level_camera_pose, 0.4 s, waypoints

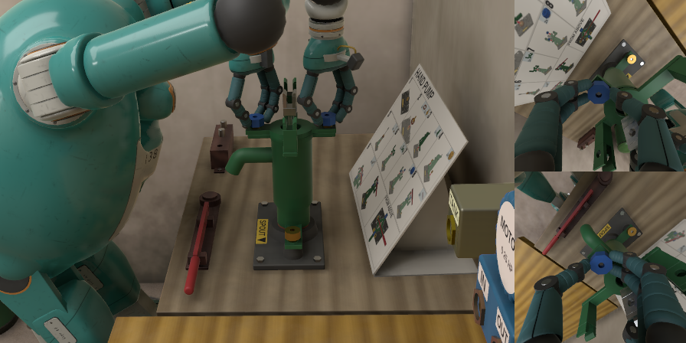R -26 504 1264, 1 100 1, 71 -1 71, 23, tips 0 -20 145, 12 20 146, -12 20 146. L 103 505 1257, 0 100 1, -82 0 -58, 23, tips 0 20 145, 12 -20 146, -12 -22 146. Base. Camera 757, -2 44 90, 100 4 0
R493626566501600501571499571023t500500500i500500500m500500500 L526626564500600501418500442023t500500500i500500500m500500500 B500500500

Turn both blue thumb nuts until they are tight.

R493626566501600501568499573022t500499500i500501500m500501500 L526626564500600501421500439022t500501500i500499500m500499500
